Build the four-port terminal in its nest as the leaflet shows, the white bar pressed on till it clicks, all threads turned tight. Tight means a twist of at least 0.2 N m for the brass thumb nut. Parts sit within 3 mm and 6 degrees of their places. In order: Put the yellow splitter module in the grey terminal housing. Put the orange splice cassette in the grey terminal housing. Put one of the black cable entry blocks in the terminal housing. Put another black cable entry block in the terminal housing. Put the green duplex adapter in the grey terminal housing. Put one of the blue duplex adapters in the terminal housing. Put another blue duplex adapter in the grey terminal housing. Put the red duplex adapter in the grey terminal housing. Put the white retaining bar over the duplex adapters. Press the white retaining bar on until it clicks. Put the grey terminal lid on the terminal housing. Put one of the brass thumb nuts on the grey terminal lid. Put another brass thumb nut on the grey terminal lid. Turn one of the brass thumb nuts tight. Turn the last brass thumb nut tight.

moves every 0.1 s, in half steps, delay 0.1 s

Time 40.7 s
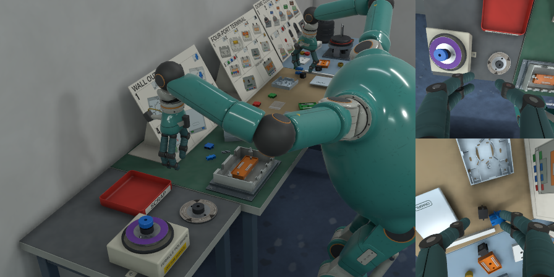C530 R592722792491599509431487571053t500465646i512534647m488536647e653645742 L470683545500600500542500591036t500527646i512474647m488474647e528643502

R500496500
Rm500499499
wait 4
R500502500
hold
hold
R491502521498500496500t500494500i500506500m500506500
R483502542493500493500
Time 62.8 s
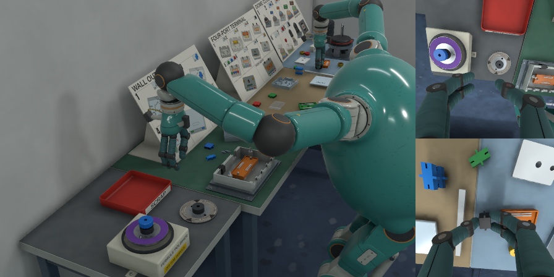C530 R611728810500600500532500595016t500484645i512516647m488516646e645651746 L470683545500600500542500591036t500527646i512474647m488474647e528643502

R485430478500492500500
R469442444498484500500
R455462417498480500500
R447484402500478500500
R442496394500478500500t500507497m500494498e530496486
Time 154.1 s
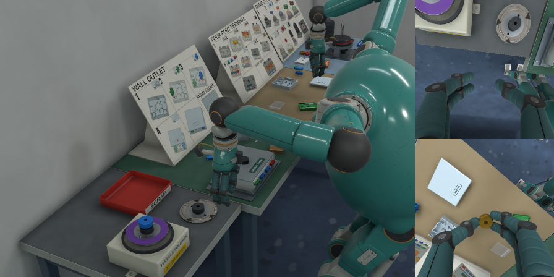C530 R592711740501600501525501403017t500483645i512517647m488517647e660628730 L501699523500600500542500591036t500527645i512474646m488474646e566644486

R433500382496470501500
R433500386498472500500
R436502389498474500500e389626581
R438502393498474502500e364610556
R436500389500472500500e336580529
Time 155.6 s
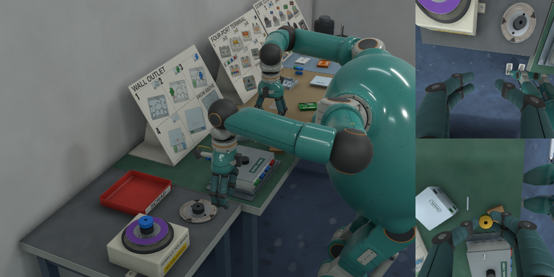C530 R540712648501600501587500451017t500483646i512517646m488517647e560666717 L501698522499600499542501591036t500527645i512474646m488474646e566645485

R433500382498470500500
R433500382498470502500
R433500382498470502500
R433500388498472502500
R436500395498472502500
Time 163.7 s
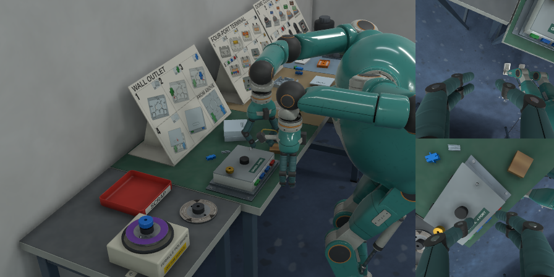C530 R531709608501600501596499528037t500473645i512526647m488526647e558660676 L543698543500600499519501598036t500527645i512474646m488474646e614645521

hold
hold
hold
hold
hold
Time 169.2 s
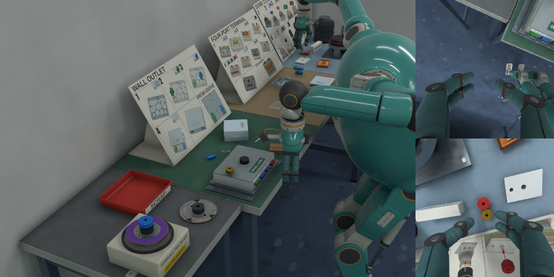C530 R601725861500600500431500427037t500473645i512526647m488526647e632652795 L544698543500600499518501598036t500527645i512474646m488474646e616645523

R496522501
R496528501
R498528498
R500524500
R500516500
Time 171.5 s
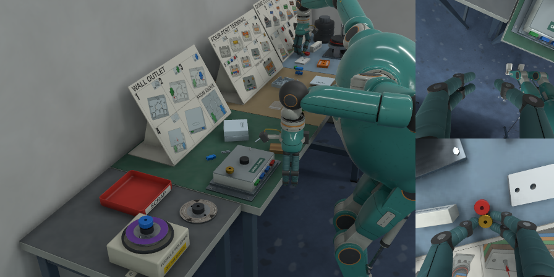C530 R600732861500600500431500427017t500482645i512517647m488516646e631655796 L544698543500600499518501598033t500526645i512475647m488476647e616645523

R500466500i500492498 L484502518500462500500
R498440500500498500500i500492497m500493498 L475504527500446500500
R498422496500496500500 L472506530500440500500
R491424475500490500500 L474506530500438500500
R481440444500482500500 L475504527500440500500
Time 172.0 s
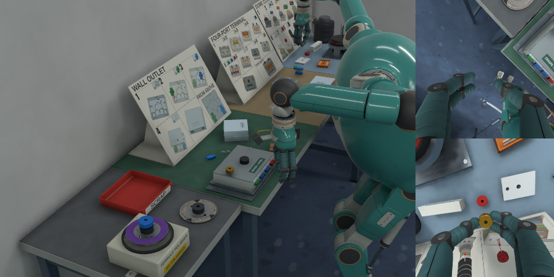C530 R600719860500600501433500425017t500483645i512517647m488516646e633651795 L539699549500600499477501597033t500526645i512475647m488476647e610643523

R471460417500476500500 L475504527500442500500e460502501
R467480395498472500500e555458475 L473506528500442500500e462506499
R461496382498470500500 L474506530500440500500
R458502378498470500500 L474504530500438500500
R460502378498470500500 L474504530500438500500
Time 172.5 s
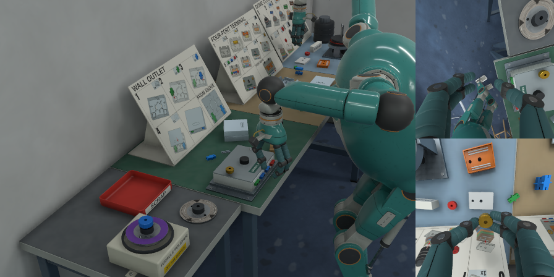C530 R591711834500600501454501411017t500482645i512517647m488515646e647638789 L532701557501600499428501569033t500526645i512475647m488476647e599643524

R460502378498470500500 L474506530500438502500
R460502378498470500500 L474506530500438502500
R458500378496470501500 L474506530500438500500
R459500380496472501500 L472504532500438500500
R458502378498472500500 L472504532500438500500
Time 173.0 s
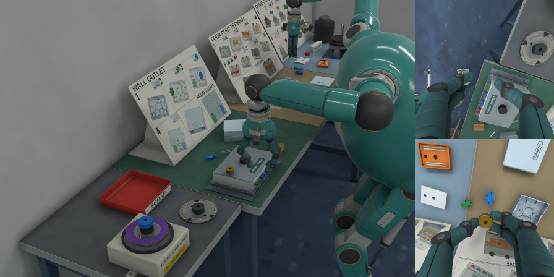C530 R580712801500600501481501402017t500482645i512517647m488515646e651634786 L524703565501600499402501517033t500526645i512475647m488476647e588643525

R460502378498470500500 L474506530500438500500
R461502380498470500500 L474506530500438502500
R461500380498470500500 L474506530500438502500
R461500380498470500500 L474506530500438500500
R461502380498472500500 L474504530500438500500
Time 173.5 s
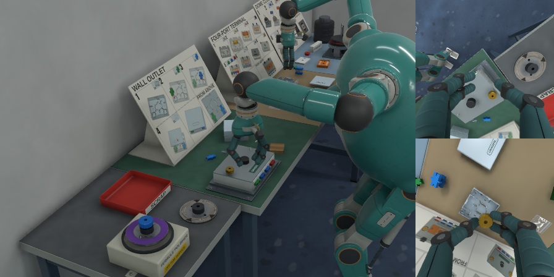C530 R568712764500600501512501401017t500482645i512517647m488515646e636642792 L516704575501600500411501454033t500526645i512475647m488476647e575646529

R461502380498472500500e389560518 L474504530500438500500e468500516
R460500378498470500500e373560504 L474506530500438502500
R460500378498470500500e363560487 L472506530500438502500
R460502378500470500500e357554470 L474510530500438500500
R460502378500470500500e359542451 L474512530500438500500
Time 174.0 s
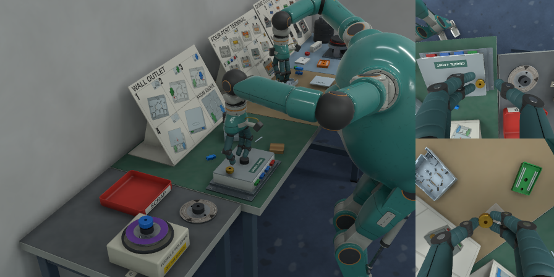C530 R559712734500600500536500407017t500482645i512517647m488515646e609656793 L510706582501600500447501415033t500526645i512475647m488476647e568646533

R460502378498470500500 L477520525500438502500
R462502378498470500500 L482526520500438502500
R462500378500470500500 L488530516500446502500
R463500380500472500500 L491530509500470500500
R463502380498472500500 L496522502500490500500
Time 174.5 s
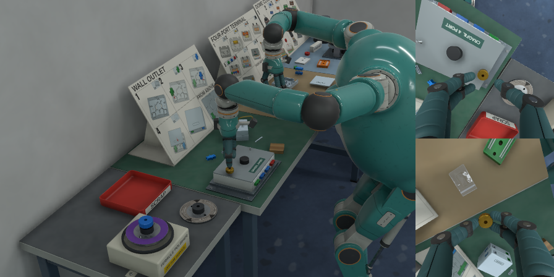C530 R548713701500600501561500421017t500482645i512517647m488515646e572665774 L505712588500600500497500400033t500526645i512475647m488476647e560648538

R461502380498470502500 L500510500
R463502380500470502500e437496387
R463500380500470502500e449492386 L500500500
R461500380498470500500e461494384
R461502380498470500500
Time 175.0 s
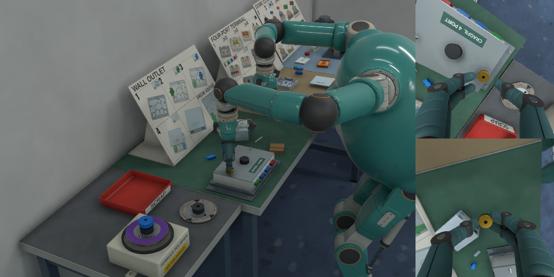C530 R537713668500600501581500441017t500482645i512517647m488515646e552666743 L504715588500600500499500400033t500526645i512475647m488476647e559649538

R461502382498472502500
R463502386498472502500
R464500394498474502500
R468500405498476502500
R472500419498480502500
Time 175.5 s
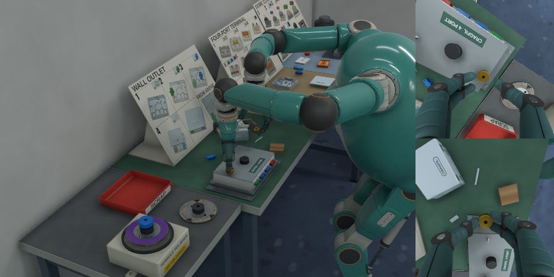C530 R527714637501600501593500464017t500482645i512517647m488515646e548665710 L504715588500600500499500400033t500526645i512475647m488476647e559649538

R475500433498484502500
R479500446498486502500
R485498460500490502500
R489500473500494502500
R492500483
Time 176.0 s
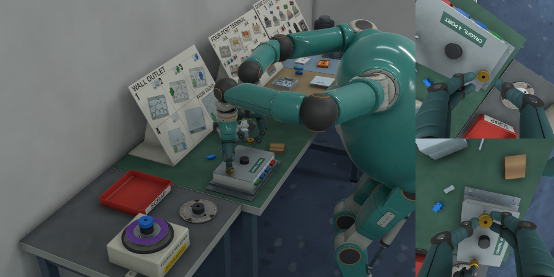C530 R522714620500600501597500477017t500482645i512517647m488515646e553663687 L504715588500600500499500400033t500526645i512475647m488476647e559649538

R495500493
R499498496
hold
hold
hold
R501502504
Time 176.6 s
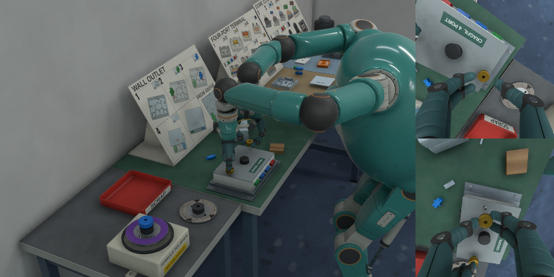C530 R521714619500600500597500477017t500482645i512517647m488515646e554663685 L504715588500600500499500400033t500526645i512475647m488476647e559649538

R501502510
R503502512500500498500
R503504512
R503504510
R503502510
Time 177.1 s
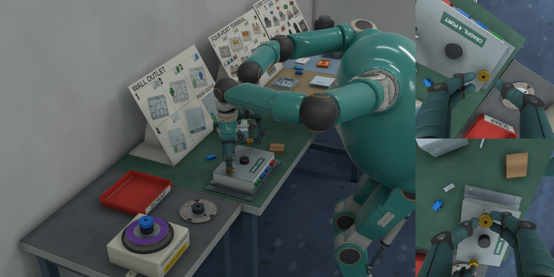C530 R522715622500600500597500477017t500482645i512517647m488515646e553664689 L504715588500600500499500400033t500526645i512475647m488476647e559649538

R503504508
R501508504e499498506
R500510500
R500508498
R500508498
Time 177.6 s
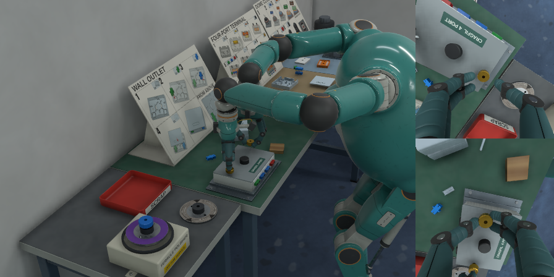C530 R522716623500600500597500477017t500482645i512517647m488515646e552664690 L504714588500600500499500400033t500526645i512475647m488476647e559649538

R500506500
R500506500
R500508500
R500508500
R500510500
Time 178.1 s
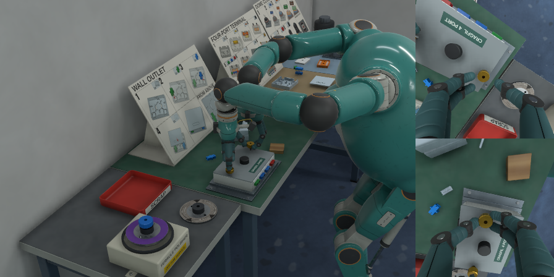C530 R522718622500600500597500477017t500482645i512517647m488515646e552665690 L504715588500600500499500400033t500526645i512475647m488476647e559649538

R500510500
hold
Ri500494499
hold
R500500500
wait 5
R500500502500506500500 L500502500t500499500i500502500m500501500
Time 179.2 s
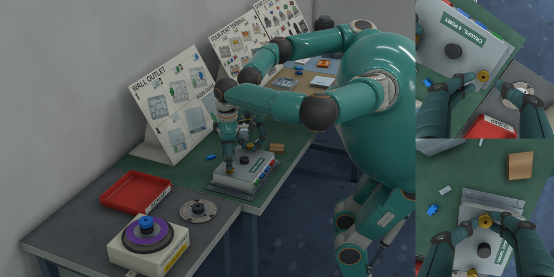C530 R522719622500600500597500477017t500482645i512517647m488515646e552666690 L504715588500600500499500400033t500526645i512475647m488476647e559649538

R500502502498542500500t500510497i500492498m500492497 L502508502t500497499i500503499m500503499
R500502502498580502500t500511497 L502516504t500494499i500505499m500505499
R502502502498598502500 L501522504t500499500i500501500m500501500
R502502502498602500500t500511496e499500504 L500524502i500499500
R502502502500602498500 L502522500
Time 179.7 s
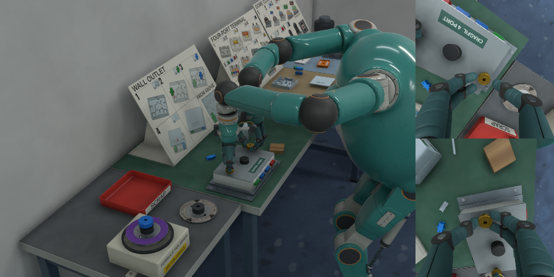C530 R522719623499600499574500433017t500482646i512516647m488515646e552667691 L504718589500600500499500400025t500522645i512479646m488479646e559650538

R502502502500604500500 L500516500
R504502501498602500500 L500510500m500499500
R504502501498602500500e499502504
R504502499500602500500
R504502499500602500500 L500498498
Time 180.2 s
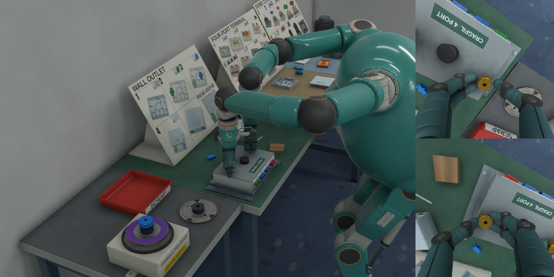C530 R522719623499600500487500401016t500483645i512516647m488515646e552667691 L505721589500600500499500400029t500524645i512477646m488477647e558651538

R504502498498602500500
R504502498498602500500e500500500
R504502498498600500500
R503502496498602500500
R501502496498602500500
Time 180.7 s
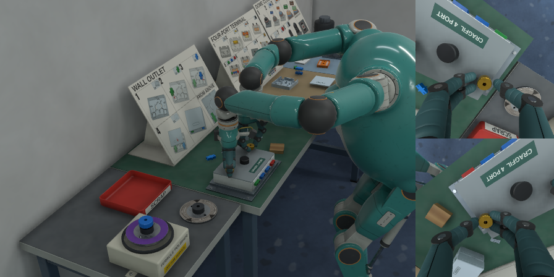C530 R523719623499600500411500454016t500483645i512516647m488515646e552668691 L505721589500600500499500400029t500524645i512477646m488477647e559651538

R501502496500602500500e503500496
R499502496500602500500
R499502496498600500500
R499502496498600500500
R498502498498602500500e500502498
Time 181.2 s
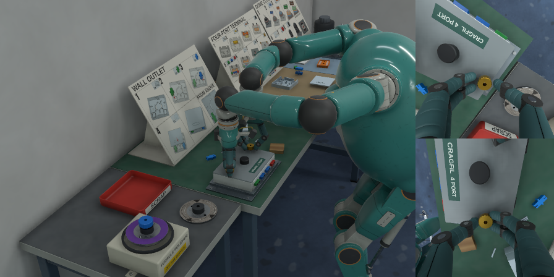C530 R523720622500600500416500555016t500483645i512517647m488515646e552669690 L505721589500600500499500400029t500524645i512477646m488477647e559651538

R498502498498602500500
R498502498500602500500
R498502498500600500500
R496502499498594500500e500502500
R498502500498560500500
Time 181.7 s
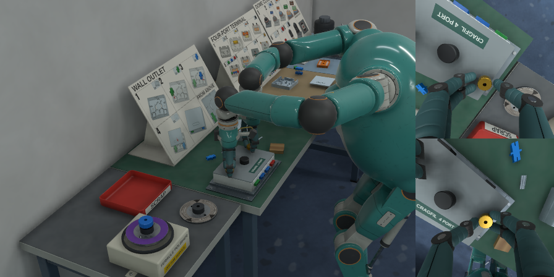C530 R523720622501600500487500599016t500483645i512517647m488515646e553670689 L505721589500600500499500400029t500524645i512477646m488477647e559651538

R498502500500522500500
hold
hold
Rt500505498i500496498m500496498 Lt500496500i500504500m500505500
Rt500501500i500499500m500499500
Rt500498500i500501500m500502500 Lt500496500i500504500m500505500
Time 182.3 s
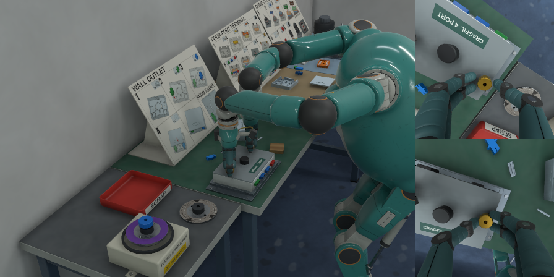C530 R523720622501600500514500599017t500482645i512517647m488515646e553670689 L505721589500600500499500400028t500523645i512477646m488478647e559651538

Rt500497500i500503500m500503500 Lt500496500i500504500m500505500
Rt500496500i500504500m500504500 Lt500501500i500504500m500505500
Rt500495500i500507500m500505500 Lt500501500i500504500m500505500
Rt500497500i500505500m500505500 Li500504500m500501500
Ri500502499m500503500 Li500502500
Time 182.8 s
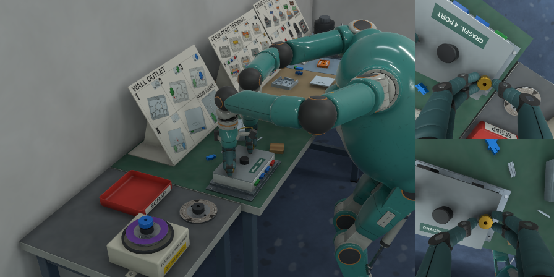C530 R522720622501600500514500599025t500478645i512521647m488520646e553670689 L505721589500600500499500400020t500521646i512483646m488484647e559651538

Lt500495499m500503499
Lt500492497i500504498m500507497
Lt500491497
Li500505498
R500500500500476500500 L500500500500524500500i500505498m500507498
R500500502500434500500 L498500500500568500500i500506498
R502500502502406500500 L498500500498600500500t500492498
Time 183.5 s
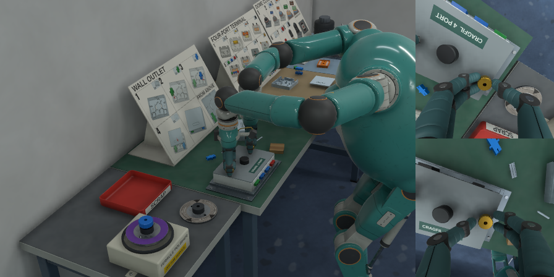C530 R522720622501600500507500600029t500476645i512523646m488522646e553670689 L505721589500600500492500400017t500519645i512484646m488485646e559651538

R502500500502398500500 L498500500498608500500
R502500500500396500500e498492502 L496500501500608500500t500491497m500508497
R500500502500396500500 L496502501500608500500t500490497i500507498m500509497
R500500502502396500500 L496502502500610500500i500508497
R500502502502396500500 L498500502500610500500i500509497e499498504
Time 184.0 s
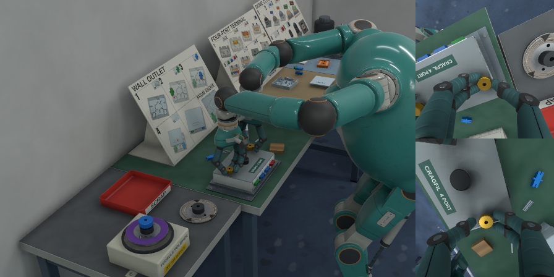C530 R523720622500600500417500556029t500476645i512523646m488522646e552669690 L504721589500600500408500461017t500519645i512484646m488485647e558653538

R500500502500396500500 L498500502500610500500
R498498502500396500500 L498500502500610500500
R500500502502396500500e498490502 L499500504500608500500
R500500502502396500500 L499502504500610500500
R498500500502396498500 L501502504500610500500
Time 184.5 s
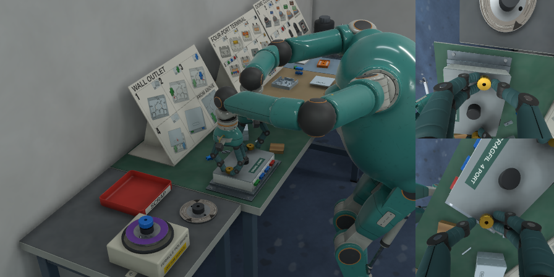C530 R523720623499600500404499471029t500476645i512523646m488522646e552668691 L504721589500600500414500550016t500518645i512484646m488485647e558653538

R498500502502396498500 L501500504500610500500e500498502
R498500502500396500500 L501500504500610500500
R496500502500396500500 L501500504500608500500
R498502500502396500500 L501502504500608500500
R498500500502396500500e502492498 L502502504500610500500
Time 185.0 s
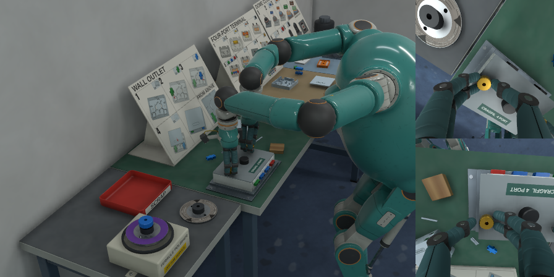C530 R523720623500600500471499404029t500476645i512523646m488522646e552668692 L504721589500600500499500600016t500518645i512484646m488485647e558653538

R498500500502396500500 L502500502500610500500
R496500501500396500500 L502502502500610498500
R498502498500396500500 L502502502500610498500e498500500
R498500498502398500500 L502500500500610500500
R500500500502398500500 L502500500500610500500
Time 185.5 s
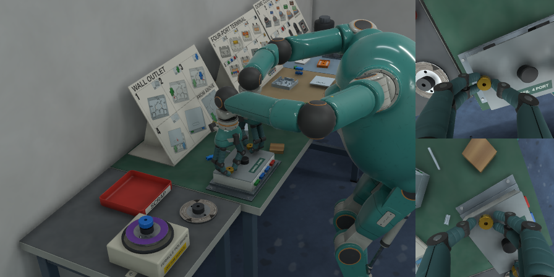C530 R522720623500600499564500424029t500476645i512523646m488522646e552667691 L505722589500600500586500551016t500518645i512484646m488485647e558654538

R500498498502396500500 L500502500500608498500
R500500498500396500500e500492498 L500502498500608498500e500498500
R500500498500396500500 L500500498500608500500
R500500500502396500500 L500500498500584500500
R502500498502396500500 L500502498500542500500
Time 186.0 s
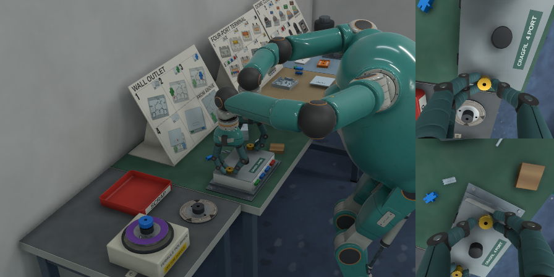C530 R522720622500600499599500511029t500476645i512523646m488522646e552666691 L505721589500600500588500453016t500519645i512484646m488485647e558654537

R502500498500396500500
R500500498500396500500
R500500498502420500500
R502500498502460500500
hold
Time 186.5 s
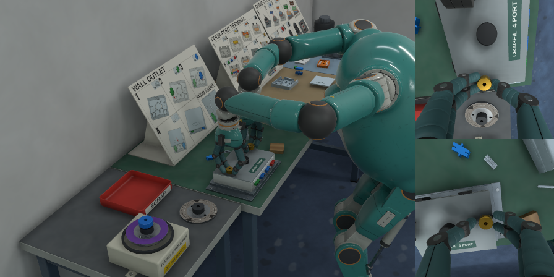C530 R522720622500600500549500587029t500476645i512523646m488522646e552667690 L505722589500600500578500438016t500519645i512484646m488485647e558654537

hold
hold
Rt500505500i500496500m500496500 Lt500495498i500504498m500505498
Lt500499500i500501500m500501500
Rt500505500i500496500m500496500 Lt500502500i500499500m500498500
Rt500505500i500496500m500496500 Lt500503500i500497500m500497500
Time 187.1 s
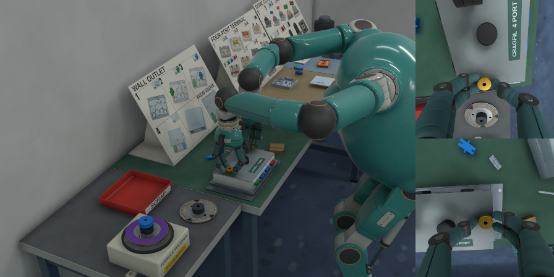C530 R522720622500600500548500588024t500480645i512521646m488520646e552667690 L505722589500600500578500438017t500519645i512484646m488485647e558654537

Rt500501500i500496500m500496500 Lt500504500i500496500m500496500
Ri500496500m500496500 L500500500t500505500i500495500m500493500
Rt500503499i500499500m500499500 Lt500502500i500495500
Rt500508498i500497499m500497499 Lt500501500i500497500m500496500
Rt500512496i500494498m500494498
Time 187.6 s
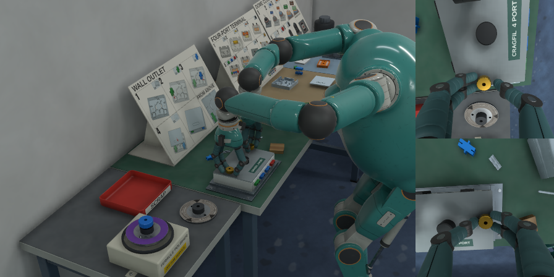C530 R522720622500600500548499588019t500481646i512518647m488517647e552667690 L505722589500600500578500438029t500524646i512478647m488478647e559654537

Rt500512495i500492497m500493497
R500500502498524500500t500512496i500491497m500491497e497492504 L500500502500476500500
R498500502498566500500 L502500502500434500500
R498500502498594502500 L502498502500406500500
R498500502498602502500 L500498502500398500500
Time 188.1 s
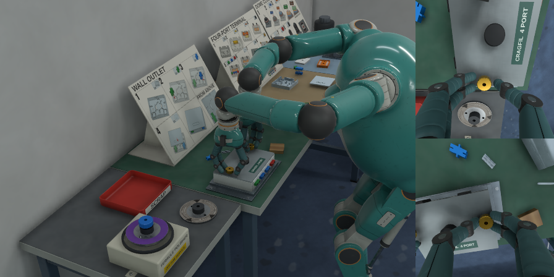C530 R522720622500600500567500574017t500483646i512517646m488517646e552666690 L505722589500600500590500457030t500524646i512477647m488477647e558654537

R498500502500604500500 L500500502500396500500e498492502
R498500502500604500500 L500500502500396500500
R500500502498604500500 L500500502500396502500
R502500502498604500500e497500504 L500504502500396500500
R502500502498604500500 L498500502500398500500
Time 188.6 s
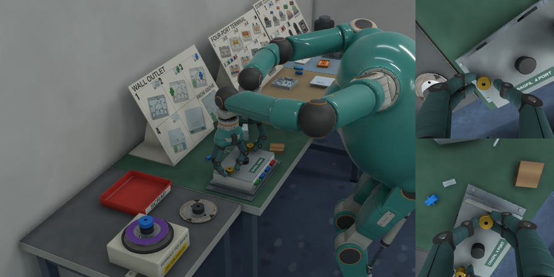C530 R522720623499600500599501486017t500483646i512517646m488517646e552667690 L505722589500600500586500551030t500524646i512477647m488477647e558653538

R502500500498604500500 L498498500500398502500e498494500
R502500500500604500500 L498496500500396502500
R502500500500604500500 L500500500500396500500
R502500500498606500500e498500502 L500502500500396500500
R502500500498604500500 L498500500500396502500
